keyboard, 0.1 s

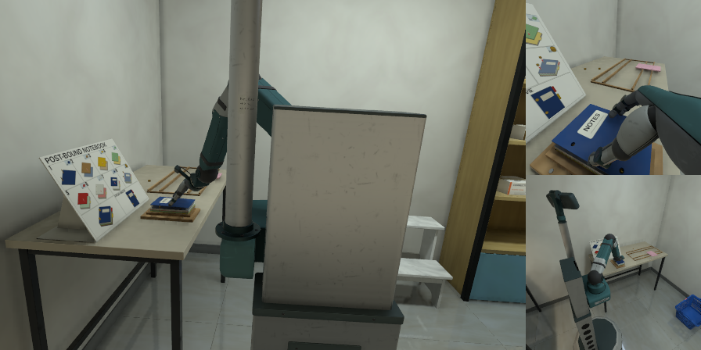R -328 415 1175, -64 77 2, -4 -5 100, 73, tips 16 1 125, 21 78 125, 4 100 125. Base. Camera 477, 1 25 97, 100 -6 0

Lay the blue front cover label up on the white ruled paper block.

> f1 x15
